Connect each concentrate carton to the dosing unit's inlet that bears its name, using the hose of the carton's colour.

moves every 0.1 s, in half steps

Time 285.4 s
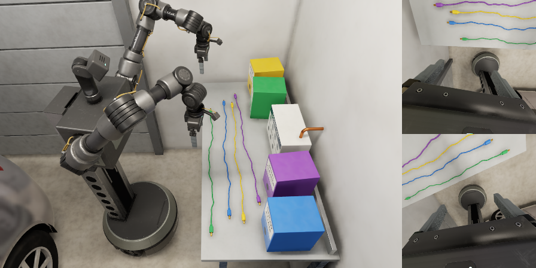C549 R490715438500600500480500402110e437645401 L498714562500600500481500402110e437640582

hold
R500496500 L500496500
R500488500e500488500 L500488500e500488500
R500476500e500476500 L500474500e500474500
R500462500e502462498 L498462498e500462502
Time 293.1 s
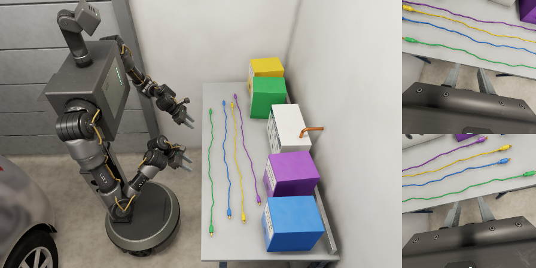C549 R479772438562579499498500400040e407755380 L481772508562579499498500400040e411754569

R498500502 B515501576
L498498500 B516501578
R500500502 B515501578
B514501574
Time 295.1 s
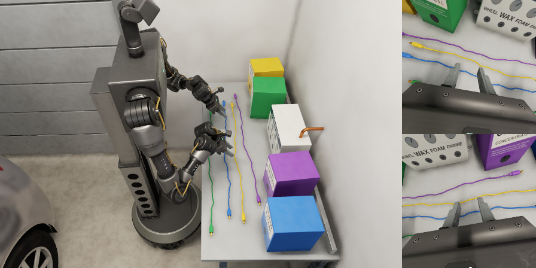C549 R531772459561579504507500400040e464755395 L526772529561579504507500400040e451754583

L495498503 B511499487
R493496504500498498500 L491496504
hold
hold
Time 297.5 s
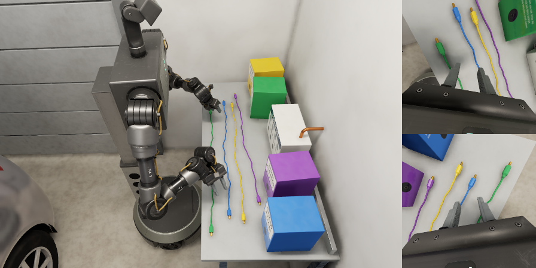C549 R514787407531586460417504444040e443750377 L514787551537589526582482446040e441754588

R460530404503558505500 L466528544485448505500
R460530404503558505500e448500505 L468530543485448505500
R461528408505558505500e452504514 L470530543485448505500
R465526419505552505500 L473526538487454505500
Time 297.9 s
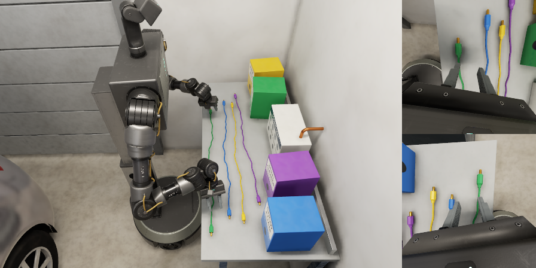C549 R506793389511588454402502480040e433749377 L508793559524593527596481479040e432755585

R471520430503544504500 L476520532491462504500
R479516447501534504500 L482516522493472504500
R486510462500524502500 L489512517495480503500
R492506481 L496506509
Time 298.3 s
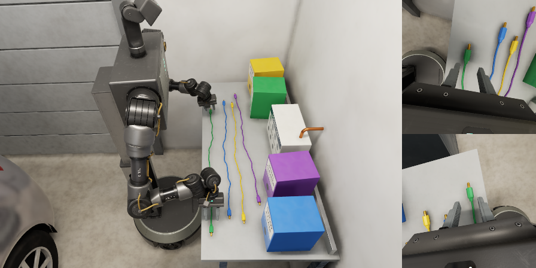C549 R502795379500589455400500501040e429750379 L505796563517595526599483498040e427756582

R497502495500504500500 L499500504500496500500
hold
hold
L500500500
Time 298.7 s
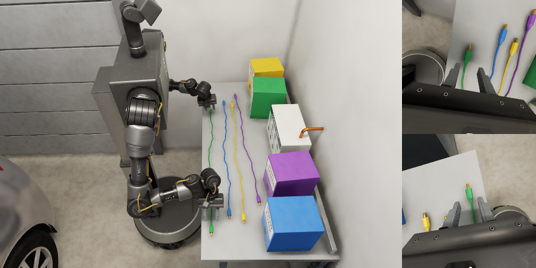C549 R502796379499589455400500502040e429750380 L505795564517595527599483499040e427756582

R502506498 L500506502505500503500
R500518492 L501516506514500507500
R500532488 L504530511523498512500
R499540484 L503540516528498517500
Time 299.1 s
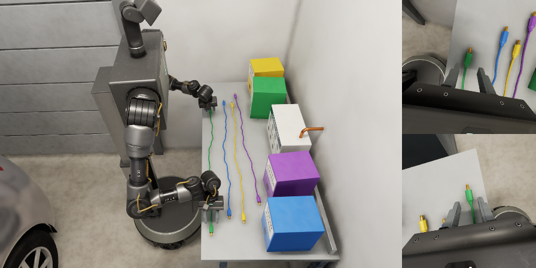C549 R502799378499589454400500502040e428750379 L505798565513593534599487498040e432755586

R500542482 L502542518524498518500
R500538482 L500540518513500516500
R499530486 L499532515507500513500
R498522490 L496524511502500510500
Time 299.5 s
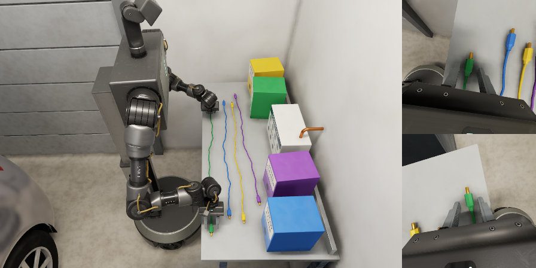C549 R502807374499589454400500502040e428749377 L505807568503589546600498497040e439755586

R499512494 L497514507
R499506496 L499508504498500502500
hold
L500500500
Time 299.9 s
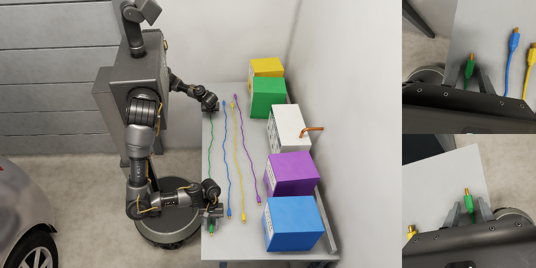C549 R502808373499589454400500502040e428749377 L505808569501589545600500497040e440755586

hold
R500498500500500500460 L500498500500500500460
L500500500
R500500502
hold
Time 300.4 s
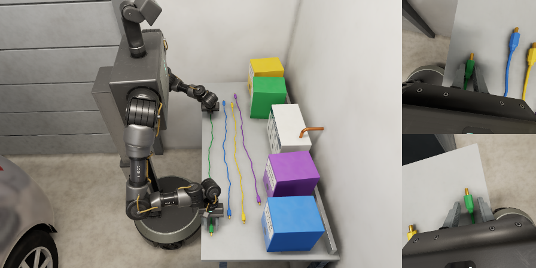C549 R502808373499589454400500502040e428749377 L505808569501589545600500497019e440755586

hold
hold
hold
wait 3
R504482509500494500500 L504488497501506496500
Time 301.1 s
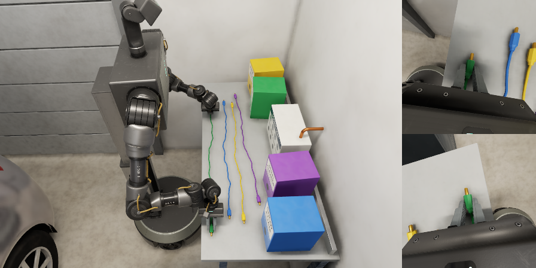C549 R502808374499589454400500502017e428749377 L505808569501589545600500497017e440755586

R511462522500486500500 L509474494502514491500
R523442544500474500500 L514462491502524487500
R537438562500466500500 L521456492502532487500e502488528
R555450581500460500500 L531454494502538487500
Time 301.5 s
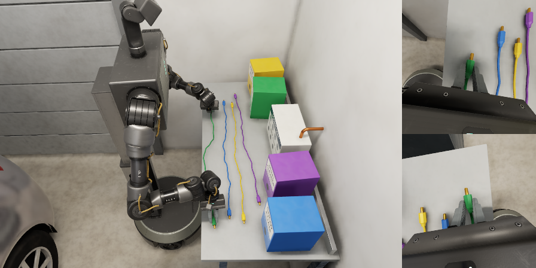C549 R506799381506589455401500487017e430749377 L508802568514588545598493483017e440753591

R568468594500456500500 L540456496504544489500
R578484600500456500500 L549466500505548493500
R580490602500456500500 L554476505504550497500
R579494604502458500500 L559484508502548502500
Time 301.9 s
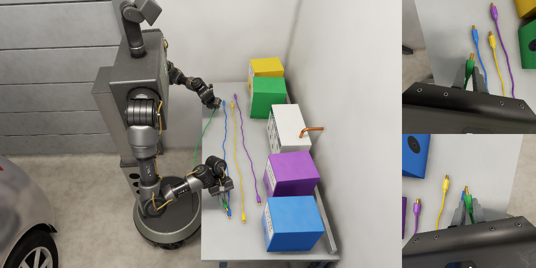C549 R520794399519589458409500459017e444752381 L517795567531586540588489454017e443750597

R579492606502456500500 L559488510503550504500
R579492606502456500500 L560490512505550503500
R579492604500456500500 L560492512505550503500
R578494602500456500500 L560492512504548501500
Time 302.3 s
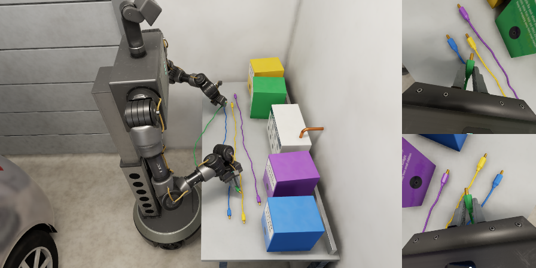C549 R536793419530589465425500434017e460754390 L528793569541586530568493427017e444749597

R579494604500456500500 L559492510505550503500
R577492605502456500500 L560490512505550503500e516514468
R577492607502456500500 L557492511505550503500e525514462
R577492605502456500500 L557492511504550501500e538504478
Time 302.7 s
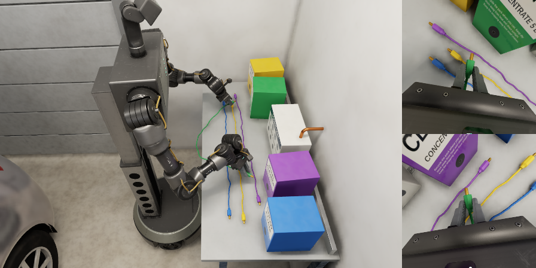C549 R549791437538589474444500417017e475753401 L538791571547586519544496410017e447752591

R577494605500456500500 L557496509503548504500e547498490
R577494605500456500500 L555502509503546504500e553486511
R576498603500456500500 L550510506503546505500
R569512588502456500500e574462540 L542522504503540505500
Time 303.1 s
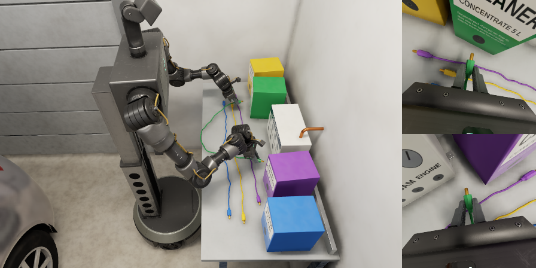C549 R567791459544589487474499403017e490748412 L550792573549587504509499400017e456750592

R561526567502458500500 L535526503501534506500
R544536536502468500500 L524530497501524504500
R528536515502478502500 L516524497500516502500
R511524502502488500500 L505516497500508502500
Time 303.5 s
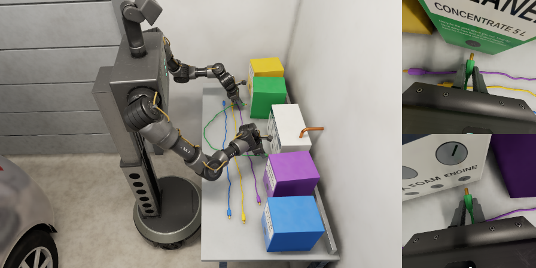C549 R576796469546589498496500400017e500741415 L556797573546588496491500400017e462747595

hold
hold
hold
hold
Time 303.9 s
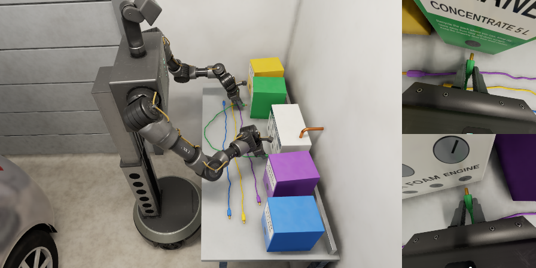C549 R577798469546589500499500400017e500741414 L556798573546589495490500401017e463747595

R511500496 L511500502500502500500
R519500492 L519500504
R525500495498500502500 L524498505
R524500497 L523500501
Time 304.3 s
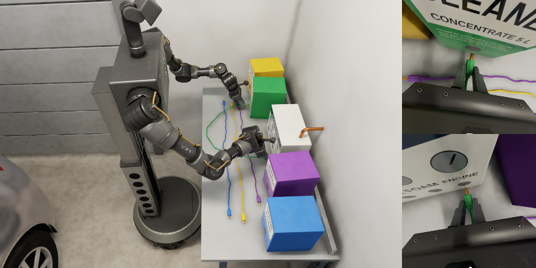C549 R580798468546589499499500400017e502740414 L560798573546589495489500401017e465746595

R525498501500500500500 L522498499
R522500499 L522500498
R525498501 L522498498
R530498498 L524498497
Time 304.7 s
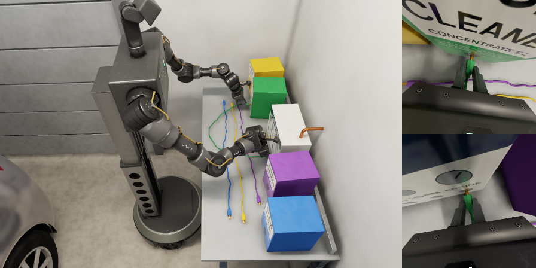C549 R583798468545589499499500400017e505738417 L563798573545589495489500401017e469745593

R545500499 L542498495
R555500499 L558498494
R551500498 L552498495
R547500499 L546498497
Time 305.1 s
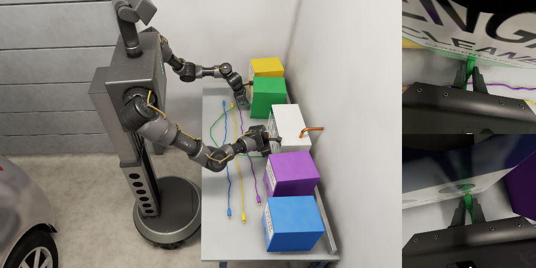C549 R586798468543590499499499400017e508735420 L566798573544590496489501401017e475744591

R531500500 L528500498
R512500498 L514500497
R502500498 L508500498
R498500498 L504500499
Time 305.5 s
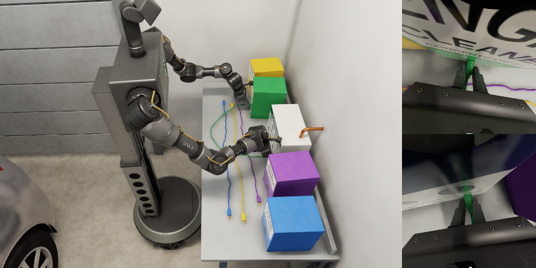C549 R586798468545589499499500400017e507736418 L566798573544590495489500401017e473744592

R498500498 L504498499
L504498499
hold
hold
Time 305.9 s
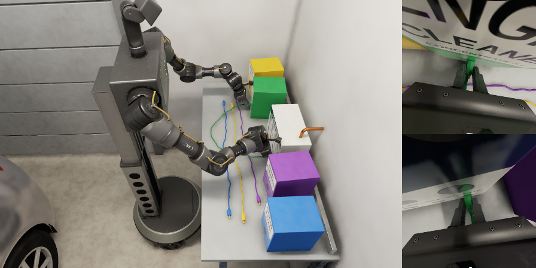C549 R586798468546589500499500400017e506737417 L566798573545589495489500401017e472744592

L500500500500500500500 B500500500
hold
hold
hold
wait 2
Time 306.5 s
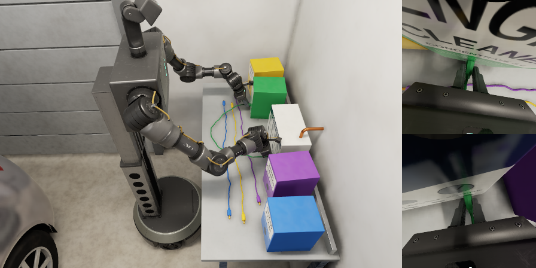C549 R586798468546589500499500400017e506737417 L566798573545589495489500401017e472744592

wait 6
R498500498500500500523 L500500500500500500523
hold
hold
hold
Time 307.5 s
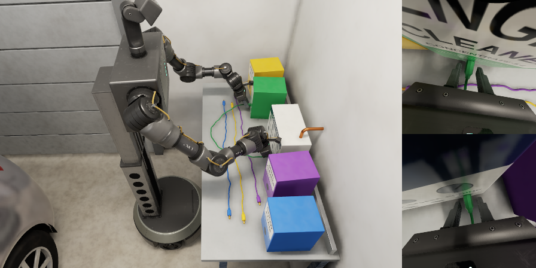C549 R586798468546589500499500400037e506737417 L566798573545589495489500401034e472744592

R498498498 L498498500
R492486500 L492484500500500498500
R481470498500502500500 L482468502500498498500
R465458487500510500500 L462458504500488498500
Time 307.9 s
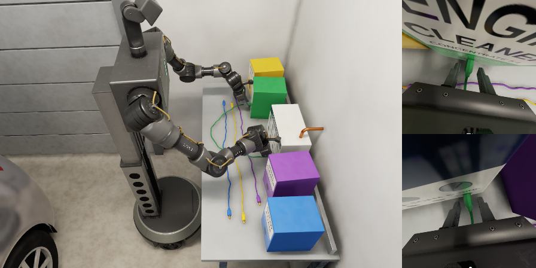C549 R584795468546589500499500400040e505738416 L565795573546589495489500401040e471745593

R451456469500522500500 L442458508498474498500
R440470445502536500500 L429474511496460499500
R436488425504546499500 L423492514496450501500
R433504412504554501500 L425506513496444501500
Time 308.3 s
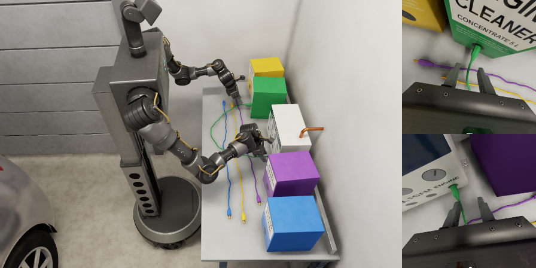C549 R574789459545589492478502402040e494746413 L552790575546588504512498401040e462749590

R432510410504556501500 L433510512496442501500
R433510412504558501500 L441510512496442501500
R433510414504556499500 L449510512496442501500
R431510414504556499500 L455510511496442501500
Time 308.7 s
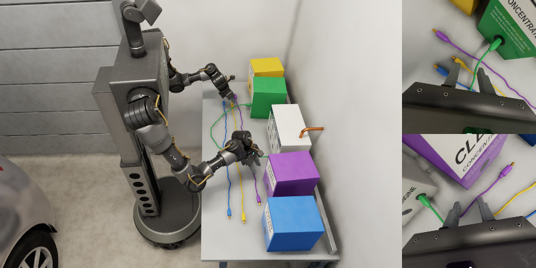C549 R561791442539589479444505417040e481752406 L541792578542589518549495413040e452755581

R431510414504556499500 L462508512496442501500
R431508414504556501500 L468508511496442501500
R431508414502556502500e443512471 L472508512496444501500
R432510416502556502500e441510473 L476508511496444501500
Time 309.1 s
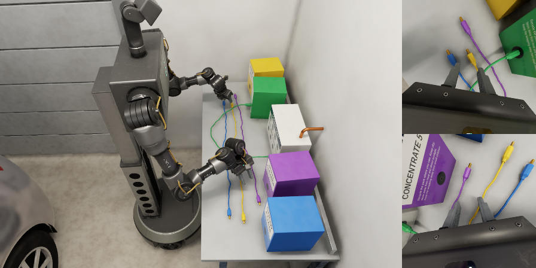C549 R547792426529590469418507444040e469755399 L534793580532590530578493438040e448757576

R432510416502556500500e441508471 L478508511496442499500
R432508418504554499500e441504471 L482506510496442499500
R433508422504552499500 L484506510496446501500
R438508429504548501500 L485504507496452501500
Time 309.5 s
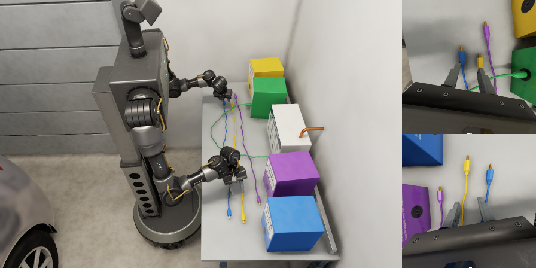C549 R535794412518591463404508473040e457756393 L530794582521591537594491468040e449758574

R449508439502542502500 L487506507498458500500
R462504455502532500500 L491504504498468500500
R473502467500522500500 L493504506498476500500
R484502483500512500500
